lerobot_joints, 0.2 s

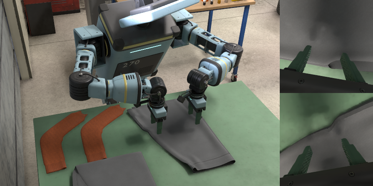R joints 124 31 -96 103 92 -85 -9, 497 -112 46, 1 0 -100, -99 15 -1, 65. L joints 115 22 -84 94 85 -95 -28, 521 72 49, 1 1 -100, -99 15 -1, 65. Torso joints 351. Base. Camera 1529 -704 1091, -72 36 -59, 45 90 0
{"right_j1.pos": 124.3, "right_j2.pos": 30.6, "right_j3.pos": -95.7, "right_j4.pos": 103.5, "right_j5.pos": 91.5, "right_j6.pos": -85.2, "right_j7.pos": -9.0, "right_grip.pos": 59, "left_j1.pos": 115.5, "left_j2.pos": 22.4, "left_j3.pos": -83.6, "left_j4.pos": 94.0, "left_j5.pos": 84.6, "left_j6.pos": -94.8, "left_j7.pos": -27.8, "left_grip.pos": 59, "t1.pos": 351.4, "forward.pos": 0.0, "left.pos": 0.0, "turn_left.pos": 0.0}

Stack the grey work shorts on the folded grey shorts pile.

{"right_j1.pos": 123.6, "right_j2.pos": 30.5, "right_j3.pos": -96.6, "right_j4.pos": 103.4, "right_j5.pos": 90.6, "right_j6.pos": -84.0, "right_j7.pos": -8.9, "right_grip.pos": 59, "left_j1.pos": 114.5, "left_j2.pos": 22.6, "left_j3.pos": -84.1, "left_j4.pos": 94.2, "left_j5.pos": 83.7, "left_j6.pos": -94.0, "left_j7.pos": -27.9, "left_grip.pos": 59, "t1.pos": 351.0, "forward.pos": 0.1, "left.pos": 0.0, "turn_left.pos": 0.0}
